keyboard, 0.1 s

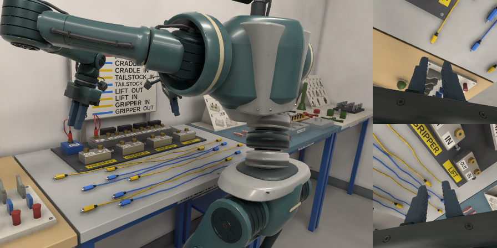R -30 234 1087, 21 94 29, -35 -20 91, 23. L -329 234 816, -23 96 -15, 81 11 -57, 23. Base. Camera 408, 1 25 97, 100 -6 0

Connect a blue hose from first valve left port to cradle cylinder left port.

R> d22 f6 w3 i1 q2 l4 L> d9 f6 s11 k3 e1 j2
